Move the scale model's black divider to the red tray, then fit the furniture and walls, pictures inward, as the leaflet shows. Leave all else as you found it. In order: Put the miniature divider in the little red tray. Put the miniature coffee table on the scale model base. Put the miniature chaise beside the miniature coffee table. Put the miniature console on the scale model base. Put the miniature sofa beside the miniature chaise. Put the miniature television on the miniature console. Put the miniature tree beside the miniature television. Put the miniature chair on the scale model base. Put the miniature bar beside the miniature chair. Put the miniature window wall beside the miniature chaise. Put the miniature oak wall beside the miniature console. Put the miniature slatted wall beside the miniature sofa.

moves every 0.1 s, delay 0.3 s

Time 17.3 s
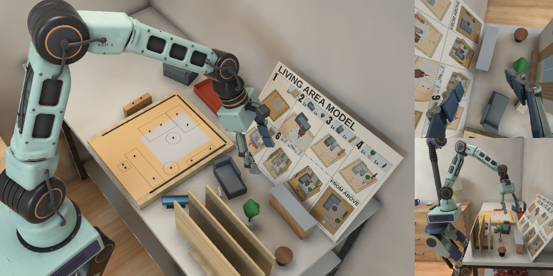C552 R538739415538589476446501416083e439632410

R515523447499519499500
R514529451499517499497
R513535454499516499500
R511537463499514499500
R509535474499511499500
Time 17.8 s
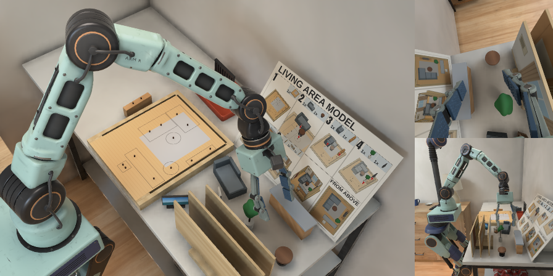C552 R546750386528588462420500441072e453641413

R505525486499506499500
R502512495
hold
hold
hold
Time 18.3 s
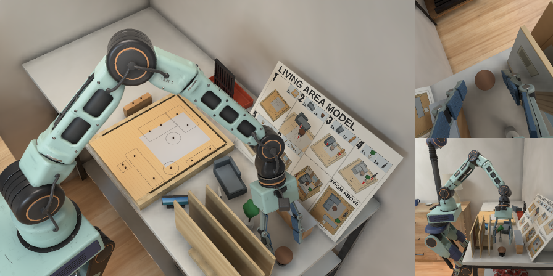C552 R550765374522587457411500455072e466652416

R502512498
R503523496
R503525495
R502519496
R501512497
